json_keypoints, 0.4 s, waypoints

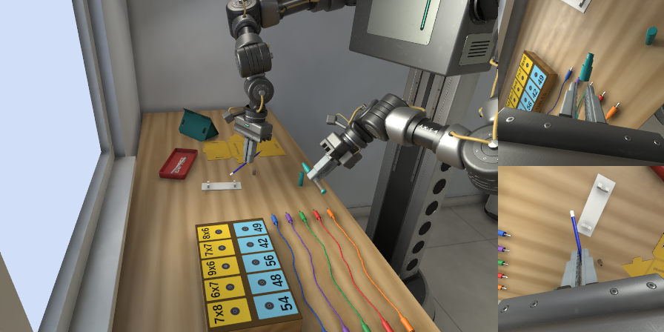R 512 -106 846, 11 0 -99, 27 -96 3, 5. L 413 84 862, 59 -23 -77, -80 -9 -59, 13. Base. Camera 935 707 1323, -41 -78 -48, -89 45 3
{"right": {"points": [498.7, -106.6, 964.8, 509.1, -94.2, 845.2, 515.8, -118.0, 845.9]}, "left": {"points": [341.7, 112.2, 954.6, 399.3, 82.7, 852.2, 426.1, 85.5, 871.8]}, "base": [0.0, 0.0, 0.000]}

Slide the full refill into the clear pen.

{"right": {"points": [482.7, -107.7, 986.4, 464.7, -85.2, 869.3, 480.4, -104.7, 865.8]}, "left": {"points": [342.3, 112.2, 955.8, 405.4, 83.2, 857.4, 421.7, 84.9, 869.4]}}
